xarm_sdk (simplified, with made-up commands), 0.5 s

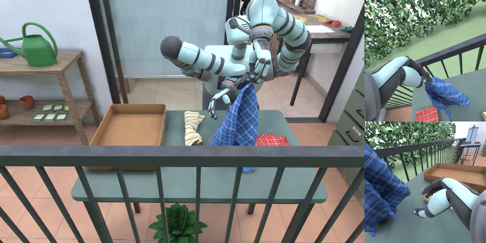R 524 -110 950, 75 17 -64, 22 -98 0, 39, tips 13 14 104, 18 65 105, 3 66 105. L 643 -56 1161, 10 -29 -95, -94 -34 0, 0, tips 11 -47 99, 17 -35 101, 3 -44 104. Base. Camera 1272 -225 1468, -81 -5 -59, -4 100 -2
right.set_servo_cartesian([523.9, -109.7, 949.8, 180.0, -50.1, 12.5])
right.set_gripper_position(413)
right.move_thumb(12.9, 13.6, 104.5)
right.move_index(18.1, 65.1, 105.2)
right.move_middle(3.3, 65.5, 105.4)
left.set_servo_cartesian([643.3, -56.5, 1161.3, 179.9, -17.8, -70.2])
left.set_gripper_position(0)
left.move_thumb(10.9, -46.6, 99.1)
left.move_index(17.0, -35.4, 101.0)
left.move_middle(2.9, -44.1, 104.2)
base.move(0.0, 0.0, 0.0)

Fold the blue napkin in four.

right.set_servo_cartesian([532.8, -72.6, 942.1, 179.9, -53.8, 7.8])
right.set_gripper_position(267)
right.move_thumb(13.0, 25.7, 103.2)
right.move_index(17.8, 56.7, 105.0)
right.move_middle(3.3, 59.3, 105.1)
left.set_servo_cartesian([642.8, -56.2, 1161.3, 179.9, -17.8, -70.2])
left.move_thumb(16.6, -61.9, 89.5)
left.move_index(16.4, -27.0, 95.2)
left.move_middle(3.9, -36.5, 99.6)
base.move(0.1, 0.2, 0.0)
